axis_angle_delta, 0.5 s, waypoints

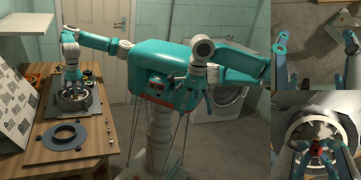R 436 -294 83, 0 0 -100, -82 57 0, 21, tips 0 -17 122, 17 0 123, 0 17 122, -17 0 123. L 394 261 209, 0 0 -100, 0 -100 0, 126, tips 0 73 123, 73 0 123, 0 -73 123, -73 0 123. Base. Camera 1054 435 603, -75 -46 -47, -55 83 6

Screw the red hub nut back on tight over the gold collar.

right position: 0.0 0.0 0.0; rotation: 0.00 0.00 -1.00 66.7; gripper: 0.6; thumb: 0.0 1.1 -0.6; index: -1.7 0.0 -0.9; middle: 0.1 -1.7 -0.9; ring: 1.8 0.0 -0.9
left position: 0.0 0.0 0.0; rotation: 0.00 -0.99 0.17 0.1
base: 0.0 0.0 0.0
